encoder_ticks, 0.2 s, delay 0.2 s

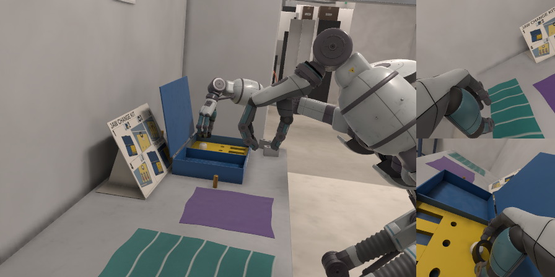R joints 123 70 -80 83 118 -73 -52, 769 -466 103, 2 3 -100, 46 89 3, 48, tips 22 21 153, 34 88 155, 9 92 154. L joints 122 77 -44 103 83 -98 21, 643 526 357, 0 0 -100, -100 0 0, 29, tips 22 -33 154, 34 -82 155, 9 -82 155. Torso joints 295. Base. Camera 795 1386 598, -2 -96 -27, -100 0 8
3450,2839,1143,2989,3391,1216,1452,48,22,21,153,34,88,155,9,92,154,3436,2929,1551,3216,2997,931,2290,29,22,-33,154,34,-82,155,9,-82,155,295,0,0,2048

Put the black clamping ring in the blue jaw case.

3441,2821,1135,3004,3392,1239,1454,34,23,42,150,33,77,152,9,81,151,3437,2929,1552,3216,2998,931,2290,28,22,-33,154,34,-82,155,9,-82,155,293,0,0,2048
